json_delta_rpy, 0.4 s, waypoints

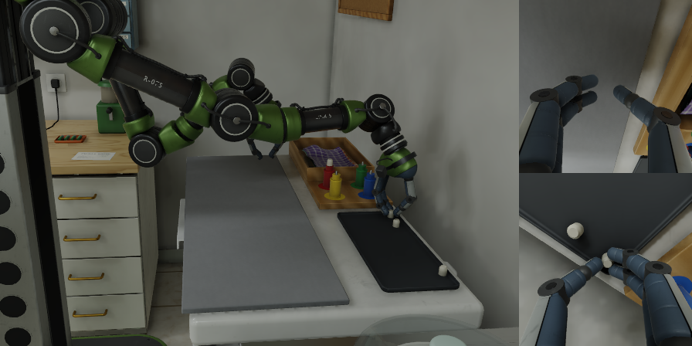R 802 -169 26, 0 -1 -100, -71 71 -1, 5, tips 0 -12 145, 12 11 147, -12 10 146. L 530 122 80, 0 0 -100, 100 1 0, 19, tips 0 18 145, 12 -17 146, -12 -17 146. Base. Camera 342 -1245 513, 12 93 -34, 99 -12 2

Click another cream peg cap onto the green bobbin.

{"right": {"position": {"x": -0.2, "y": 0.3, "z": 3.9}, "grip": 0.00, "thumb": {"thumb_x": 0.0, "thumb_y": 4.2, "thumb_z": -1.5}, "index": {"index_x": 0.0, "index_y": -4.2, "index_z": -1.5}, "middle": {"middle_x": 0.0, "middle_y": -1.6, "middle_z": -0.6}}, "left": {"position": {"x": 0.1, "y": 0.1, "z": -0.1}, "rotation": {"roll": 0.1, "pitch": 0.0, "yaw": 0.0}, "thumb": {"thumb_x": 0.0, "thumb_y": 0.1, "thumb_z": 0.0}, "index": {"index_x": 0.0, "index_y": -0.1, "index_z": 0.0}, "middle": {"middle_x": 0.0, "middle_y": -0.1, "middle_z": -0.1}}}
